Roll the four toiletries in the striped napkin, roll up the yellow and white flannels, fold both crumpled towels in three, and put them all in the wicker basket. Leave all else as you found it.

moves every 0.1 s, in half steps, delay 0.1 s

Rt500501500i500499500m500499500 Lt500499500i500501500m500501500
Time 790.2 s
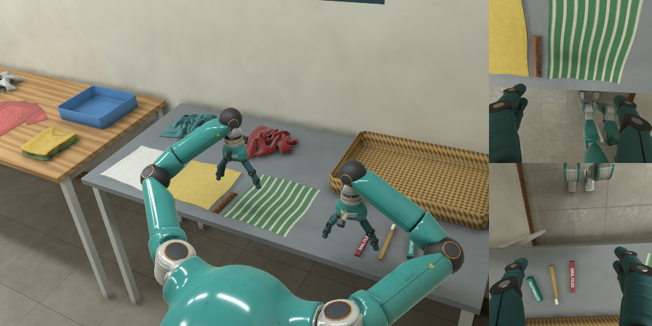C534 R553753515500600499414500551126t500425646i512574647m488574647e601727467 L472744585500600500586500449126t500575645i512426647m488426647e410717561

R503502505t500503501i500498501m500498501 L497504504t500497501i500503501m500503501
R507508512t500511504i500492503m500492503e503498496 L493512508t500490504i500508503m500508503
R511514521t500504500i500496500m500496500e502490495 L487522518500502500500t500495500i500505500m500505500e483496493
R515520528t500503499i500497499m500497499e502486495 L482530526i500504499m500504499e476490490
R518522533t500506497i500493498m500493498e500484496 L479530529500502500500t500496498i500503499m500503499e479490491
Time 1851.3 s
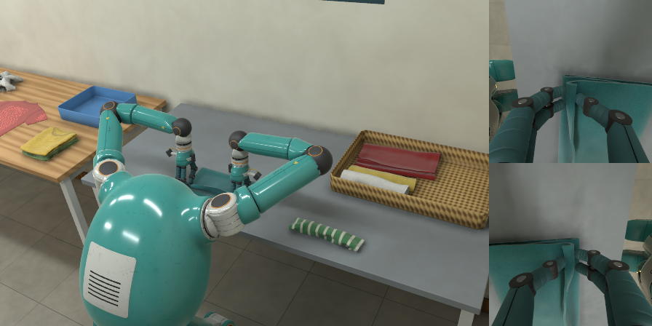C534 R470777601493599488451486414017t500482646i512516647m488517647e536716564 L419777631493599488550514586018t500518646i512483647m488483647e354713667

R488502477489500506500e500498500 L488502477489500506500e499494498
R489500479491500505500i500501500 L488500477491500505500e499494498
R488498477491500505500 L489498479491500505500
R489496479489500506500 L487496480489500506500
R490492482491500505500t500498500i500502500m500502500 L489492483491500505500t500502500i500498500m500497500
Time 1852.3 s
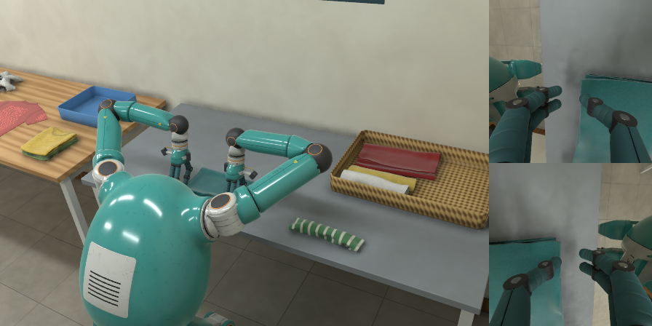C534 R467770595491599486451483415028t500477645i512522647m488522647e536711563 L415769626491599485549517585028t500523646i512478646m488478647e352708665

R527490558505500497500t500496500i500504500m500504500e494496510 L538490552505500497500t500504500i500496500m500496500
R530498568t500496500i500504500m500504500e492502518 L545500562t500504500i500496500m500496500
R532500571502500499500i500504500m500504500e491506521 L545502562502500499500i500496500m500496500
R531502570502500499500t500496500i500504500m500504500e488506525 L544502560t500504500i500496500m500496500
R531500570504500498500t500496500i500504500m500504500 L545500562i500496500m500496500
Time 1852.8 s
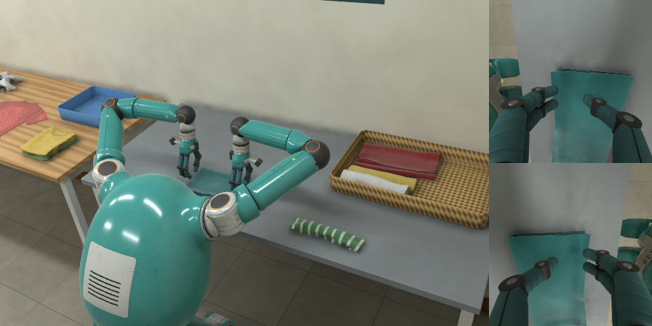C534 R475768612493599489450487414039t500472645i512527647m488527647e534712567 L426767640494599489550512586039t500528646i512473647m488473647e358709666

R531500570t500496500i500504500m500504500 L543502563504500498500t500504500i500496500m500496500
R530502568t500497500 L541504559t500503500i500497500m500497500
R523502556t500497500i500503500m500503500 L536502549t500503500i500497500m500497500
R516502539 L525500534
R509500520504500498500 L514500517t500502500
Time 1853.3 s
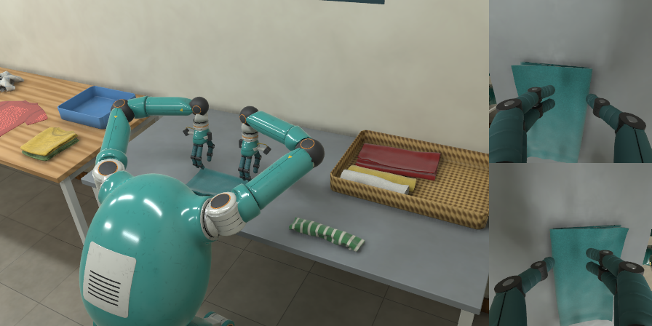C534 R482768628494599490450488414048t500467645i512532647m488532647e530714574 L437768655494599490550511586048t500533646i512468647m488468647e366712667

L504500507502500499500
L500500500
R500500500
hold
R500508500498500501500 L500508500
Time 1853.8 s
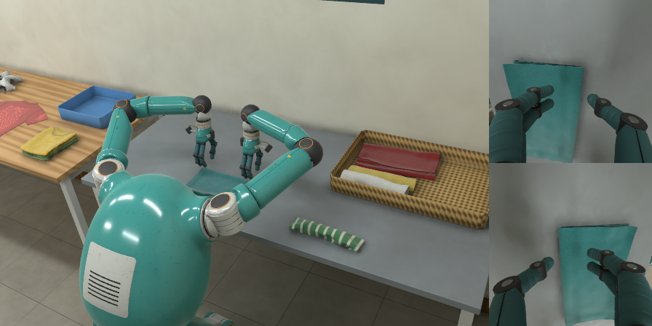C534 R483768630495600492450490414050t500466645i512533647m488533647e530714574 L438768656495599491550511586050t500534646i512467647m488467647e366712667

R500520500 L499518498498500501500
R499532498496502502500 L498530496e501508502
R499538498496502502500e502512504 L500536496496500502500e501510502
R500536500496500502500 L501536497
R500532500 L499532498
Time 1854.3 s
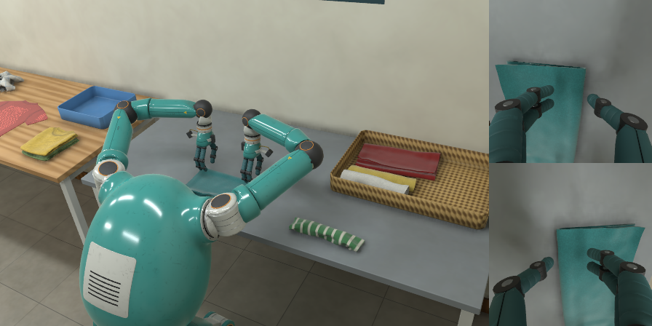C534 R483775630494599489450487414050t500466645i512533647m488533647e531717575 L438774656494599489550513586050t500534646i512467647m488467647e367714668

R499528498498500501500 L499528498498500501500
R499522498i500501500m500501500 L500524500i500499500m500499500
R500516500 L500518500
R500512500 L500512500
R500506500
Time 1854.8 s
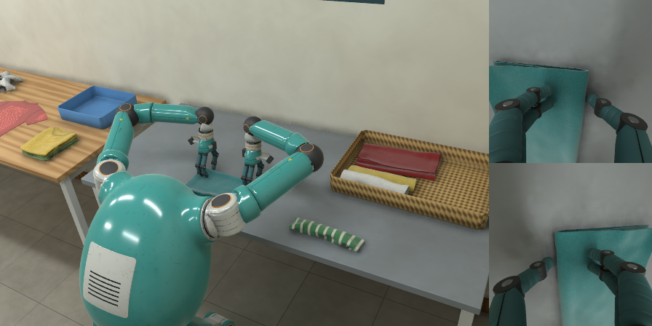C534 R483781630493599488450486415050t500466645i512533647m488533647e531720575 L438781655493599488550514586051t500534646i512467646m488467647e367717668

hold
hold
Ri500499500m500499500 Lt500497500i500503500m500503500
R500502500t500505499i500495499m500495499 L500502500t500494499i500504500m500504500
R500504500t500502500i500497500m500497500 L499504498t500498500i500502500m500503500
R500506500t500507499i500494499m500494499 L499506498t500495499i500504499m500504499
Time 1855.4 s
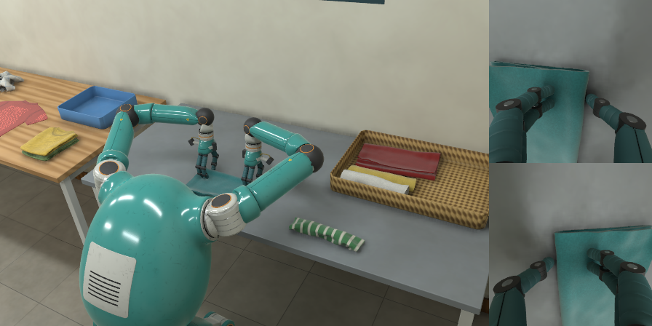C534 R483782630493599488450486414046t500469645i512531646m488531646e531721575 L438781655493599488550514586044t500530645i512469647m488469647e367717668

R500506500t500499500i500500501m500500501 L500506500t500493499i500506499m500507499
R500508500t500503500i500497500m500497500 L501506502t500495499i500504499m500505499
R500506500t500504499i500496499m500496499 Li500503500m500503500
Rt500503500m500496499 L501504502m500502500
Ri500497500m500497500 L500504500
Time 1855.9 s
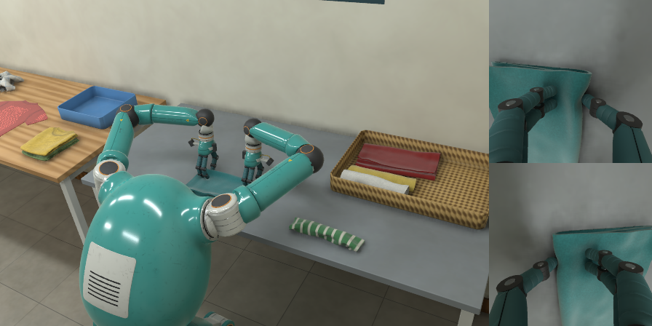C534 R482783629493599488450486414038t500473644i512528646m488528646e531721575 L438782655493599488550514586036t500525644i512472646m488472646e367718668

R501506502 L500506500t500501501
Rm500499500 Lm500501501
Rt500499500i500499500 Lt500501501i500500501
hold
R500506500m500499500 Lt500501500
Rt500501501i500497501m500497501 Lt500499500
Rt500507499i500494499m500494499 Lt500496499i500502500m500503499
Rt500517495i500487497m500487497 Lt500493498i500505499m500506499
R501506502t500523492i500481495m500481495 Lt500492498i500506499
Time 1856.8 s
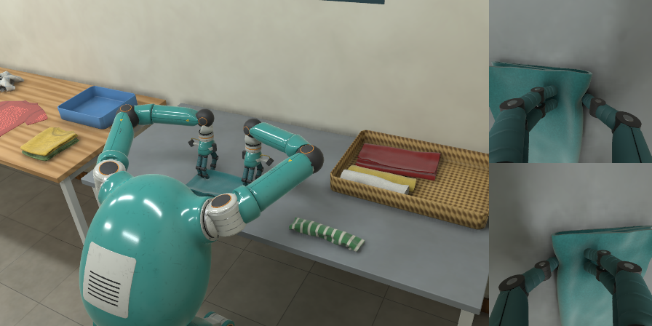C534 R482783629493599488450486414030t500478644i512525646m488525646e531721575 L437782655493599488550514586033t500524645i512474646m488474646e367718668

Lt500493498i500507499m500508499
Rt500509498i500489498 Lt500488496i500511497m500512497
Rt500501502i500495500m500495500 Lt500484494i500514496m500516495
Rt500498503i500498501m500498501 Lt500483493i500516495m500517495
R501506502 Lt500487495i500514496m500514496
